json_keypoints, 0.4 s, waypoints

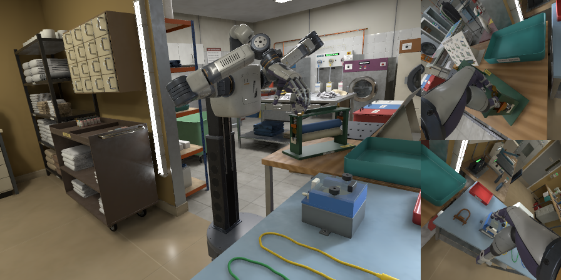R 518 -341 324, 0 0 -100, 100 0 0, 96, tips 15 -12 123, 21 106 124, 4 106 125, -13 107 122, -28 104 102. L 410 -14 232, 0 1 -100, -79 -62 -1, 7, tips 16 -31 124, 15 -62 125, 7 -44 74, -10 -40 66, -21 -39 59. Base. Camera 912 -1178 444, -66 70 -26, 74 67 -8
{"right": {"points": [517.9, -341.1, 444.0, 459.9, -340.9, 324.0, 575.9, -341.0, 324.0], "thumb": [15.0, -12.0, 123.1], "index": [21.1, 105.6, 124.2], "middle": [4.0, 106.3, 125.3], "ring": [-12.5, 106.7, 121.6], "little": [-28.1, 104.4, 102.2]}, "left": {"points": [409.6, -14.9, 352.4, 399.3, -22.7, 232.4, 420.8, -5.8, 232.5], "thumb": [15.5, -30.6, 123.8], "index": [15.4, -62.1, 124.9], "middle": [6.6, -43.7, 74.0], "ring": [-9.7, -40.2, 65.9], "little": [-20.8, -39.4, 59.3]}, "base": [0.0, 0.0, 0.000]}

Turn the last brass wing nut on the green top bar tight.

{"right": {"points": [517.6, -339.6, 444.6, 459.6, -339.6, 324.6, 575.6, -339.7, 324.6], "thumb": [14.9, -12.0, 123.1]}, "left": {"points": [408.9, -13.4, 353.4, 394.2, -11.9, 233.3, 425.1, -14.5, 233.5], "thumb": [15.0, -29.1, 124.2], "index": [14.4, -65.1, 125.6], "middle": [6.6, -44.0, 74.6], "ring": [-10.5, -40.2, 66.3], "little": [-21.3, -39.4, 58.8]}, "base": [0.0, 0.1, 0.000]}
